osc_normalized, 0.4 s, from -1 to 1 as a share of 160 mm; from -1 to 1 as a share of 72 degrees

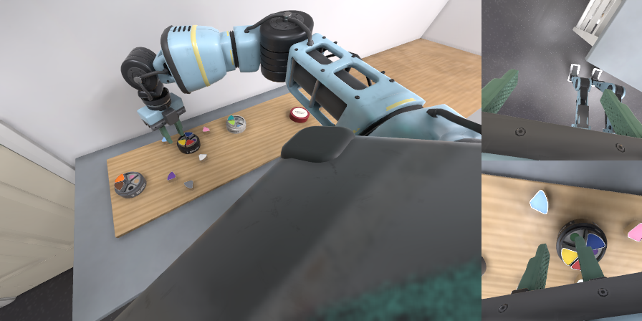R 598 -170 870, 0 0 -100, 8 -100 0, 35. L 359 317 999, -1 0 -100, 0 -100 0, 110. Base. Head -46 54. Camera 180 -53 1252, 41 -42 -81, -72 -70 0

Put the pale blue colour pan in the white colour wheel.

[0.294, 0.127, -0.016, -0.003, -0.003, -0.058, 0.36, 0.000, 0.000, 0.000, 0.000, 0.000, 0.000, -1.00, 0.000, 0.000, 0.000, 0.000, 0.000]
